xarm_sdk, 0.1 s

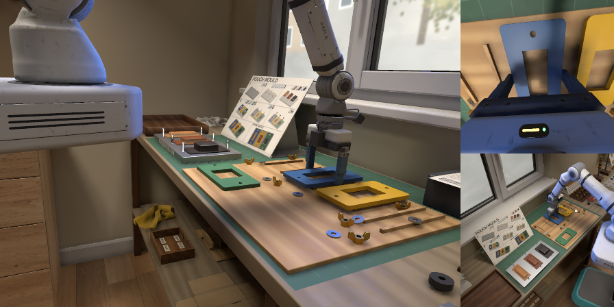R 609 -206 30, 0 0 -100, -26 -96 0, 99. Base. Camera -95 -633 270, 64 73 -24, 76 -65 5
arm.set_servo_cartesian([609.4, -206.3, 30.1, -179.8, 0.0, -15.3])
arm.set_gripper_position(766)
base.move(0.0, 0.0, 0.0)

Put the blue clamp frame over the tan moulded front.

arm.set_servo_cartesian([608.6, -205.3, 45.7, -179.7, 0.1, -15.3])
arm.set_gripper_position(691)
